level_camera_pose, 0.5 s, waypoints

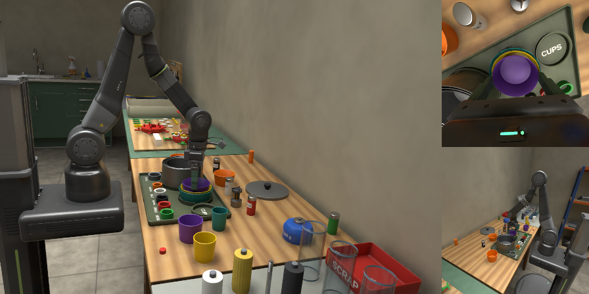R -62 456 1119, 0 100 0, -5 0 -100, 98. Base. Camera 533, 2 28 96, 100 -6 0
R485614530500600500495500400098 B500500500

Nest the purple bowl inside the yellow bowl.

R484616530500600500495500400109
